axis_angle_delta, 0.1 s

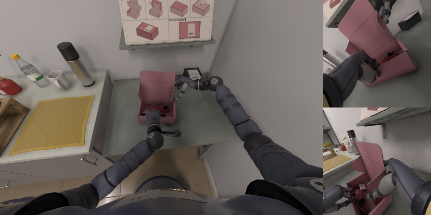R 589 -84 182, -20 76 -62, 88 42 23, 94, tips 15 -8 124, 24 102 125, 6 101 125, -10 40 66, -21 39 60. L 489 8 65, 46 3 -89, -89 -4 -46, 0, tips 13 -39 123, 24 -51 125, 6 -54 125, -10 -43 55, -22 -42 51. Base. Head -3 54. Camera 123 -4 671, 59 -3 -81, -5 -100 0

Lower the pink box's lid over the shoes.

right position: -0.2 -0.1 0.0; rotation: 0.00 0.01 1.00 1.0; gripper: 9.6; thumb: 0.1 -0.4 -0.1; index: 0.0 0.4 -0.1; middle: 0.0 0.5 0.0; ring: 0.0 0.0 0.0; little: 0.0 0.0 0.0
left position: 0.0 0.0 0.1; rotation: 0.32 -0.94 -0.08 0.3; thumb: 0.5 -2.0 -0.8; index: -0.2 0.9 -0.4; middle: -0.1 1.0 -0.6; ring: 0.0 0.0 0.0; little: 0.0 0.0 0.0
base: 0.0 0.0 0.0
head: -0.1 0.0
